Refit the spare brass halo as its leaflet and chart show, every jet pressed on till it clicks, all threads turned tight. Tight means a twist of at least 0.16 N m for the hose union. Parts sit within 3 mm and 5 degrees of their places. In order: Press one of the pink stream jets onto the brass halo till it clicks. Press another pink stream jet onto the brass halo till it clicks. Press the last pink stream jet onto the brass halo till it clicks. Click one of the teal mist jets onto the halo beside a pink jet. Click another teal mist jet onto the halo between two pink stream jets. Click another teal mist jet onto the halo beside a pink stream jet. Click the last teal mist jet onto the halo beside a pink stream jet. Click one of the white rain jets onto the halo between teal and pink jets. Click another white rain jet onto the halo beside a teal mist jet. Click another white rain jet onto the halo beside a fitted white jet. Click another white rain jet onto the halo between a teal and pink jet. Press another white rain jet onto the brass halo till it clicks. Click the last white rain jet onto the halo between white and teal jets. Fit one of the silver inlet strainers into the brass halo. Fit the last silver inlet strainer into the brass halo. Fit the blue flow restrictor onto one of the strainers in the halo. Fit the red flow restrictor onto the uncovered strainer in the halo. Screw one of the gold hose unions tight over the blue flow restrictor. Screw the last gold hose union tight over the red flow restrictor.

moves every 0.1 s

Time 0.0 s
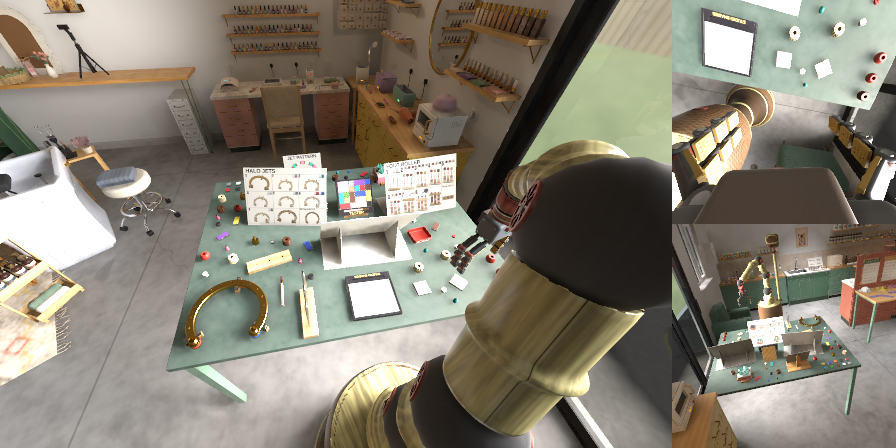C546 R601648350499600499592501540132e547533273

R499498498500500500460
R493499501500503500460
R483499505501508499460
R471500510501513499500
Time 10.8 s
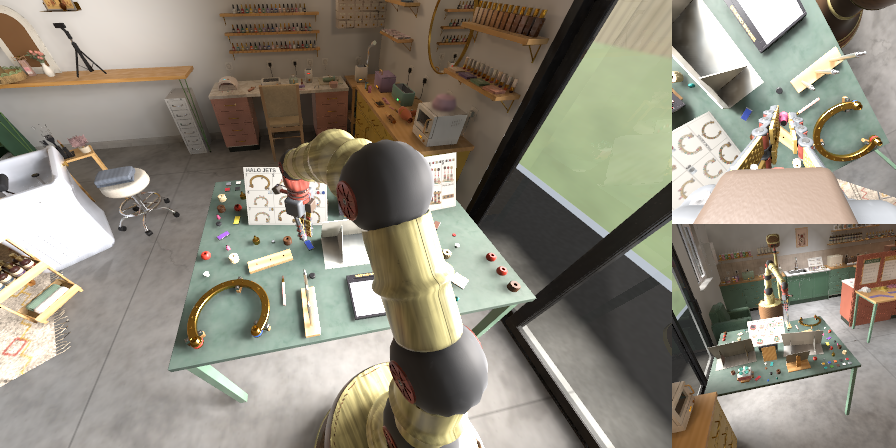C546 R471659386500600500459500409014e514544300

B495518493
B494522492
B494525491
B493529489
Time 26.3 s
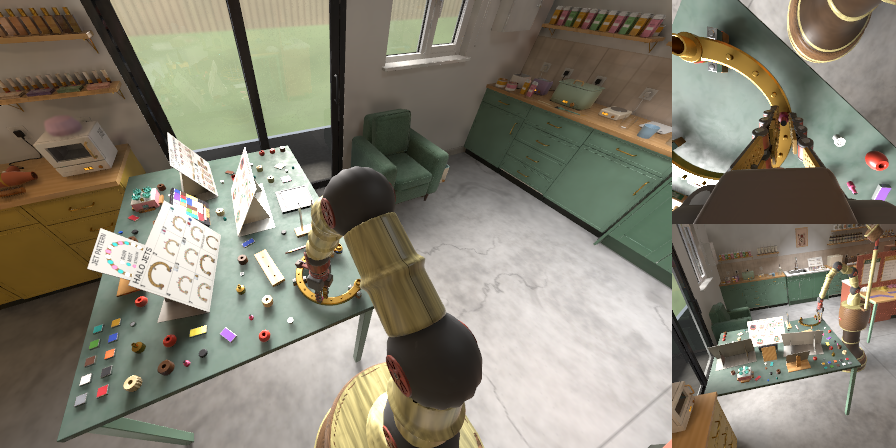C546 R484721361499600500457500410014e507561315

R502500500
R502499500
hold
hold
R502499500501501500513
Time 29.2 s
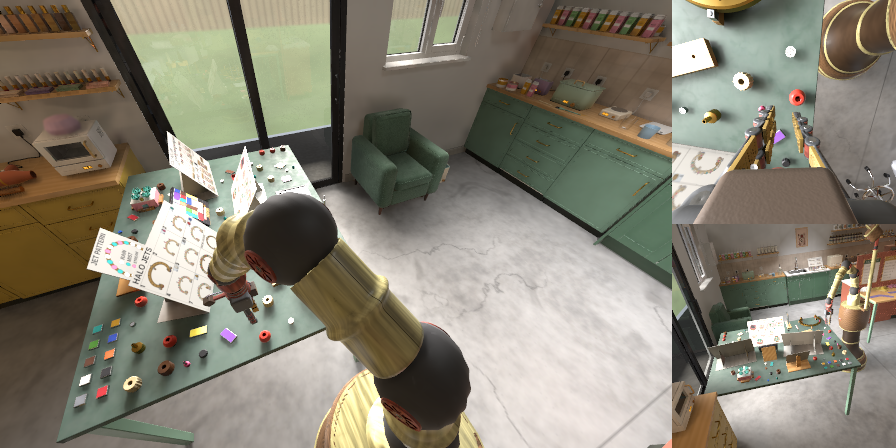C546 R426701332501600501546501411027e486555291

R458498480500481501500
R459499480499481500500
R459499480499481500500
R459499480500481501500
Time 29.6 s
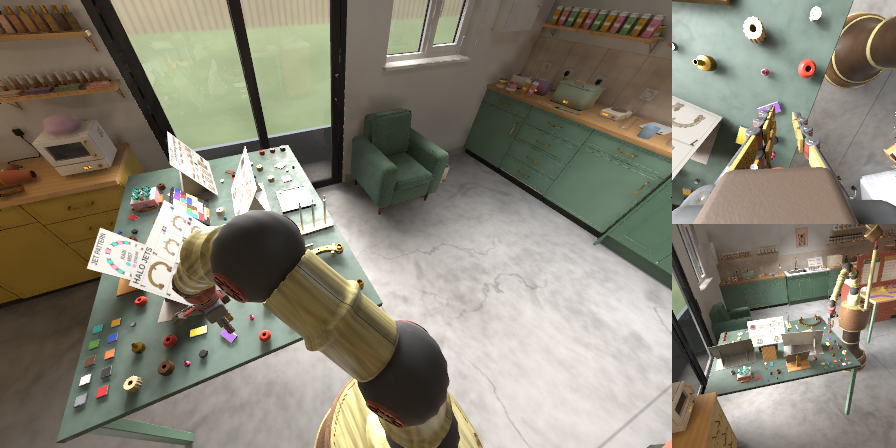C546 R410701325501600501566500425027e476560288

R459498479500481501500
R459497479500481501500
R459498480500481501500
R459499480500481501500
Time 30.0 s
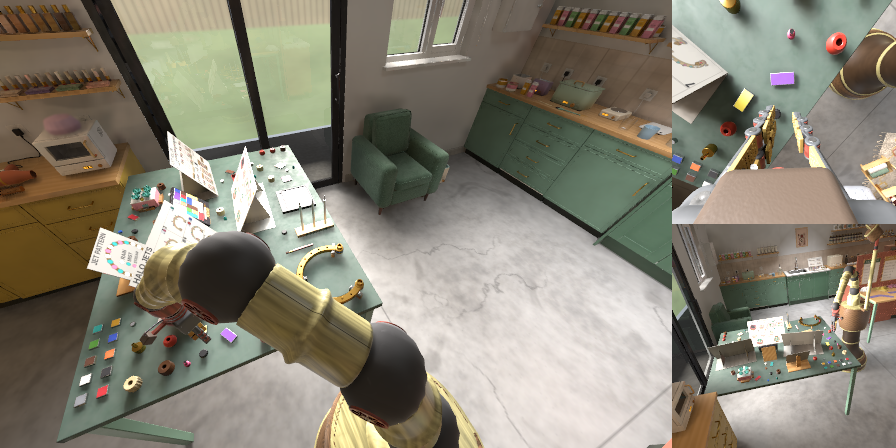C546 R393701317501600501584500446027e466565284

R459498480499481501500
R462504481499482501500
R467516483500484501500
R477528488500489501500
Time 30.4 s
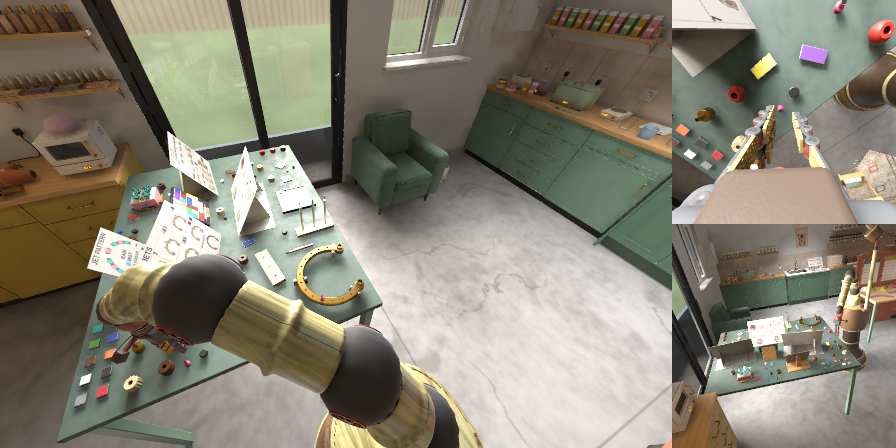C546 R376703309500600500596500471027e456574282

R490534494500495501500
R499530499
R503521500500500501500
R503512500
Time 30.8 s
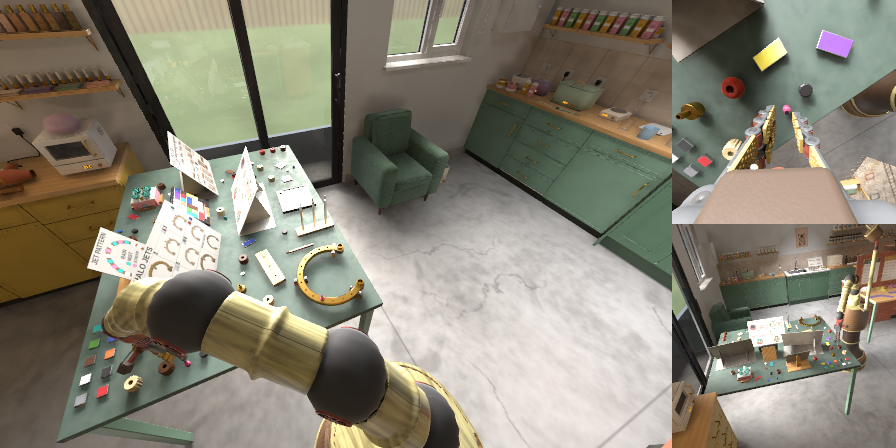C546 R371716306500600500598500478027e451582282

R502507500
R501504500
hold
hold
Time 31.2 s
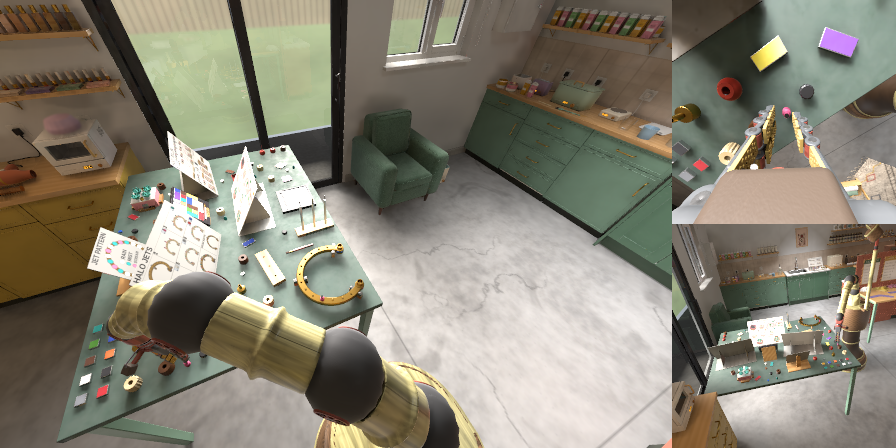C546 R371720307500600500598500478027e450584282

hold
R503505496
R504513494
R504517494
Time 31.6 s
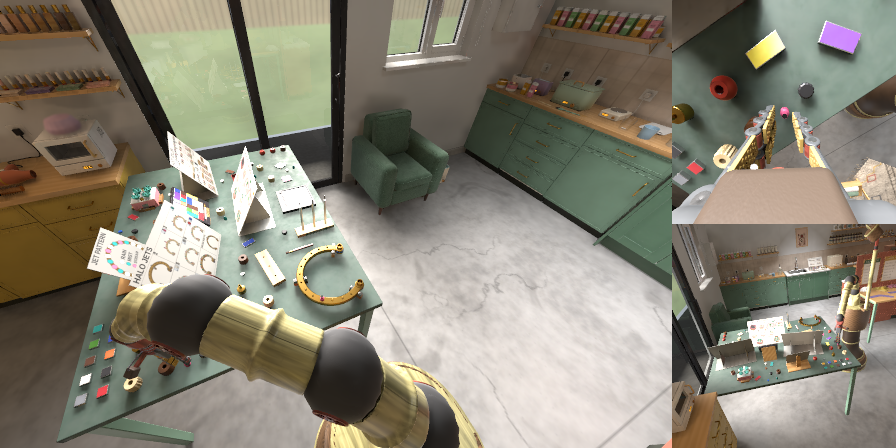C546 R372724305500600500598500478027e449585282

R502515497
R502514499
R502513500
R502509500
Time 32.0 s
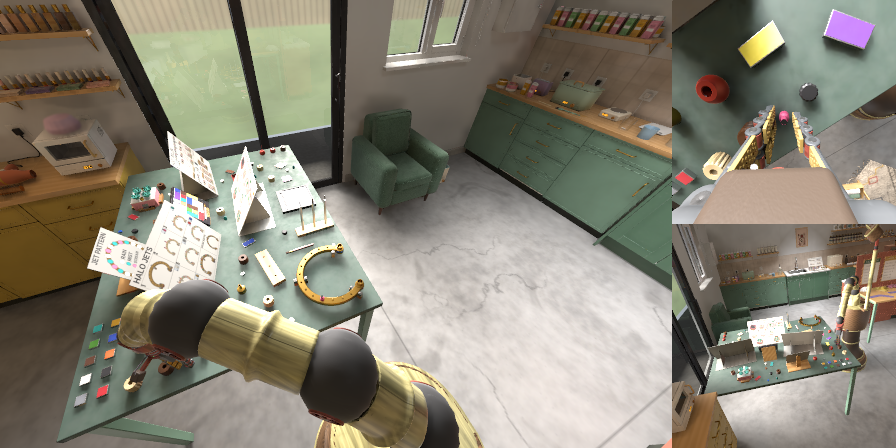C546 R372730305500600500598500478027e448589283

R501504499
R501501499
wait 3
R502498500500500500473
hold
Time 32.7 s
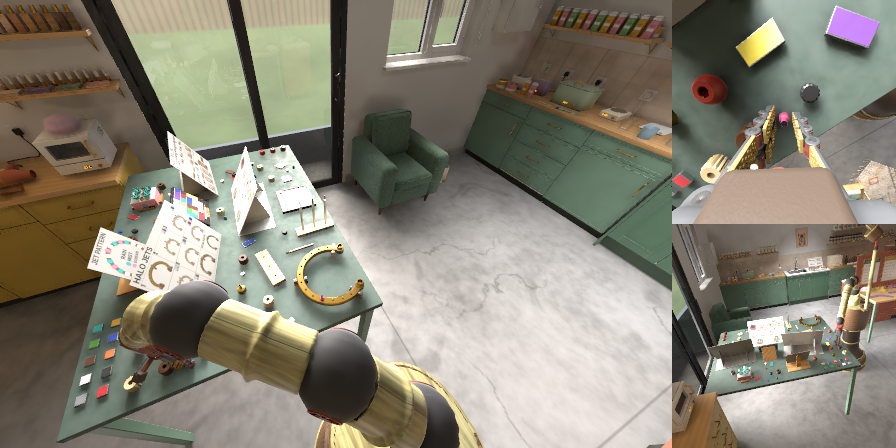C546 R372732305500600500598500478027e447590283

hold
hold
hold
hold
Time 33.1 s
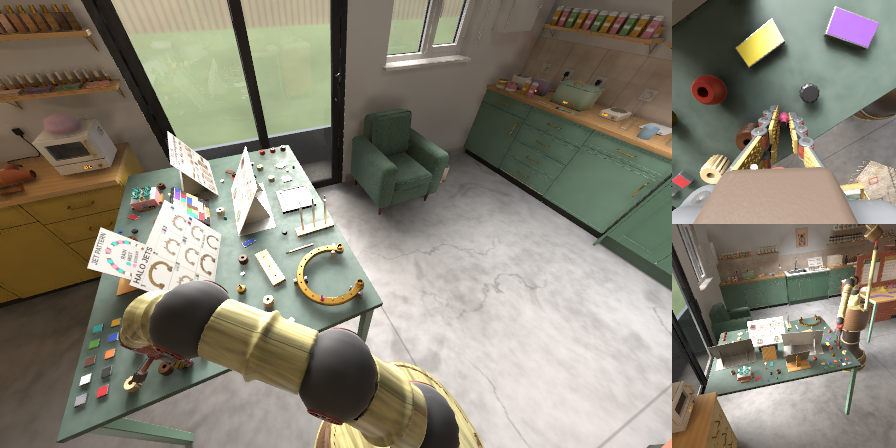C546 R372732305500600500598500478015e447590283

hold
hold
hold
R501497499
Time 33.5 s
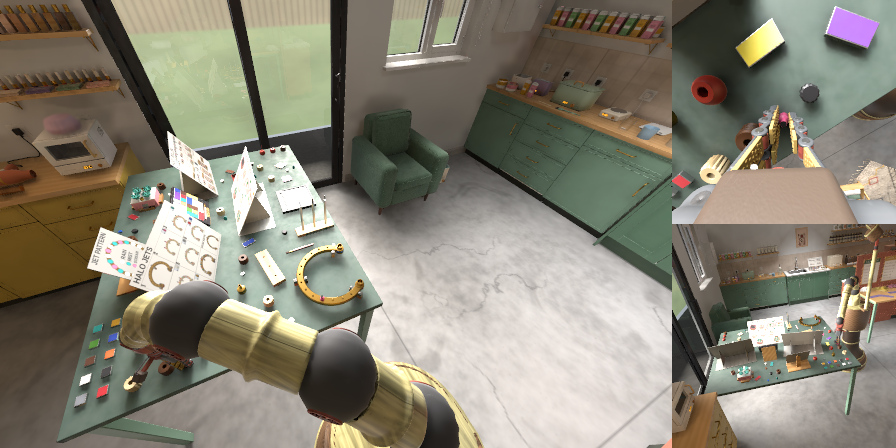C546 R372732305500600500598500478014e447590283

R501491499
R501480499
R501466499
R502455499
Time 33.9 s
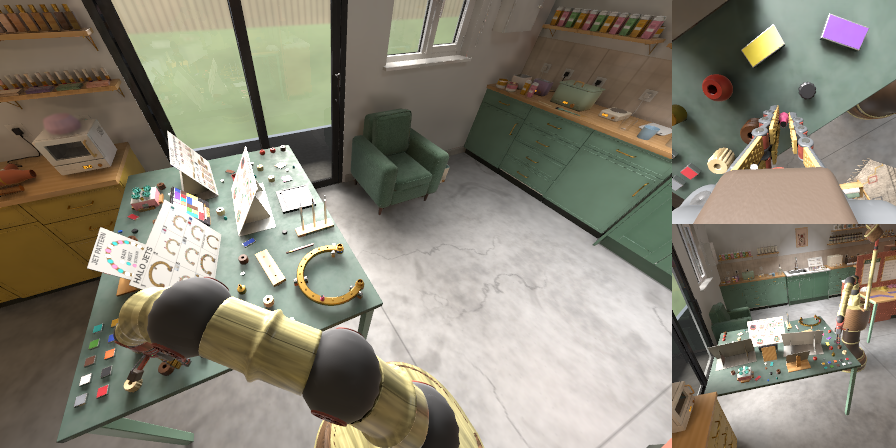C546 R372725305500600500598500478014e450585282

R503449502
R507446506500501499500
R515454516500503499500
R527469529500504500500
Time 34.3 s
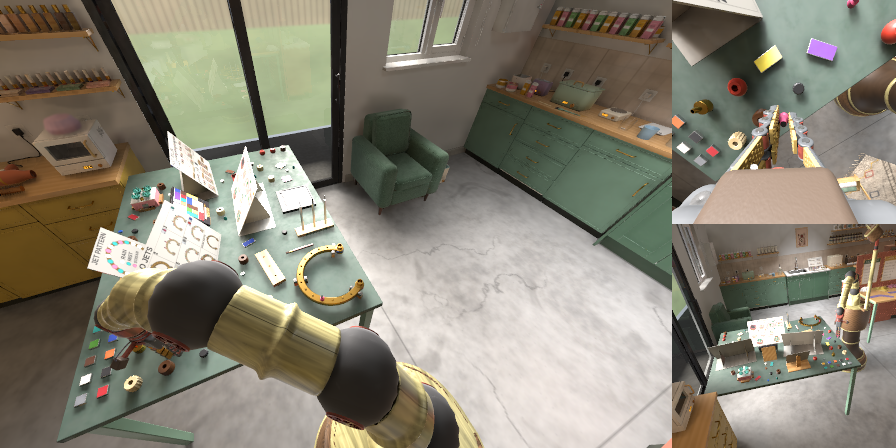C546 R375704308500600501597501476014e457573282

R536486538500505500500
R539494543500506500500
R540497543500506499500
R540498542500506499500
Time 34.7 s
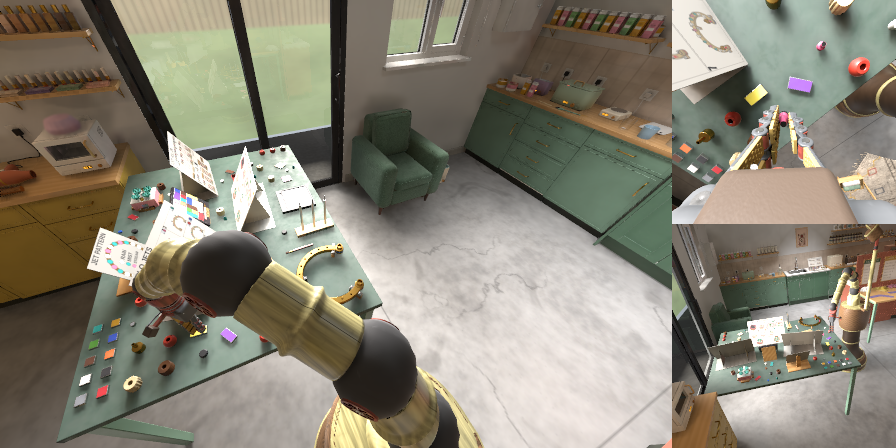C546 R389701325499600500595501469014e466567289

R540498542501506499500
R539498542501506500500
R539498542501506500500
R540498543500506499500
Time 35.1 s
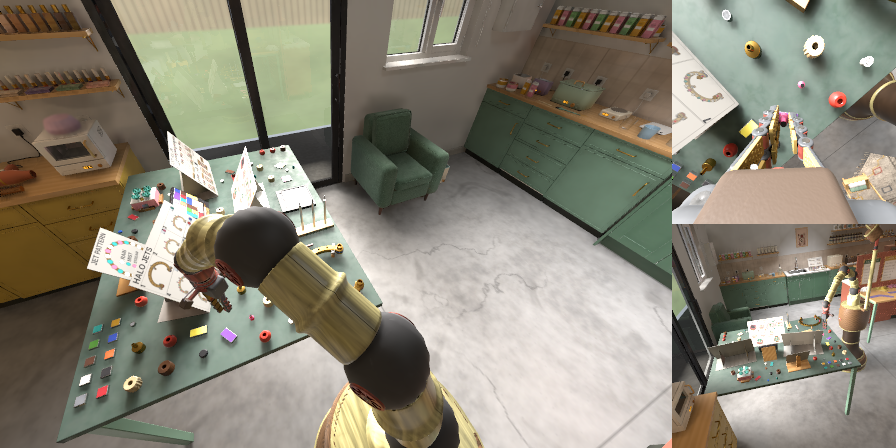C546 R404701340499600500592501461014e475564297

R540498543500506499500
R539498543501506500500
R539498542501506500500
R539498542501506499500
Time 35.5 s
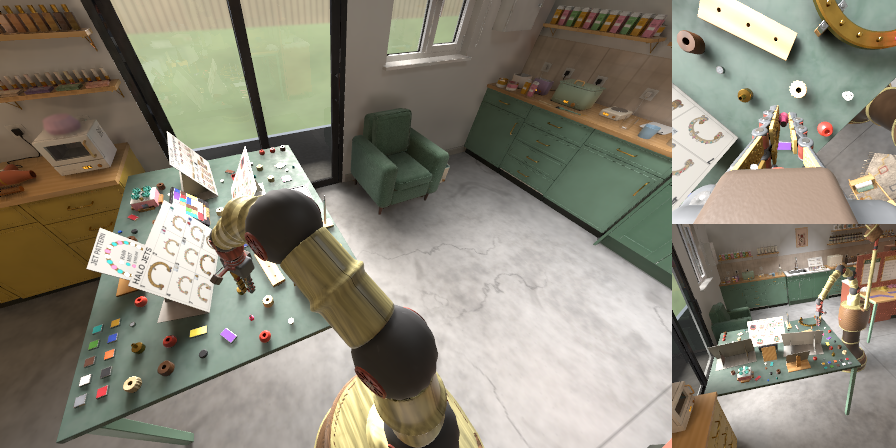C546 R420701358499600500588501453014e483564305

R539498542501506499500
R539498543501506500500
R540498543501506500500
R540498542500506500500
